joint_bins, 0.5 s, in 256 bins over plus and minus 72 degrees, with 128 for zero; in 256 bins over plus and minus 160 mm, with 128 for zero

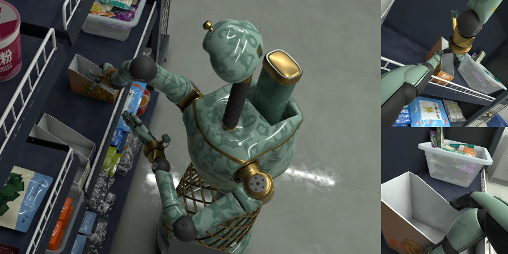R joints 144 1 -48 135 71 18 39, 236 -478 67, 39 -42 -82, -73 -68 0, 81, tips 14 -8 104, 18 87 105, 3 86 105. L joints 69 -1 82 106 -149 -8 129, 164 -237 88, -77 -63 -10, -64 76 11, 23, tips 46 -87 62, 22 -118 85, 4 -129 86. Torso joints 415. Camera 691 524 1358, -40 -42 -81, -83 55 12

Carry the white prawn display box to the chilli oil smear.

133 128 128 131 123 132 132 255 127 128 128 128 128 128 128 128 128 128 128 128 128 128 128 128 74 128 128 128 128 128 128 128 128 128 128
